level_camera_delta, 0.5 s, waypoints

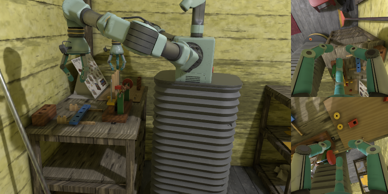R -177 268 1547, 3 100 -1, 84 -2 53, 47, tips 0 -31 147, 28 15 147, -27 15 146. L -249 194 888, 0 100 0, -96 0 -27, 34, tips 0 25 146, 22 -13 146, -22 -13 147. Base. Camera 1253, 1 29 96, 100 -3 0

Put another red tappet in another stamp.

R490596700500451503499t500500500i500500500m500500500 L500500500500500500499t500499500i500500500m500500500 B500500500
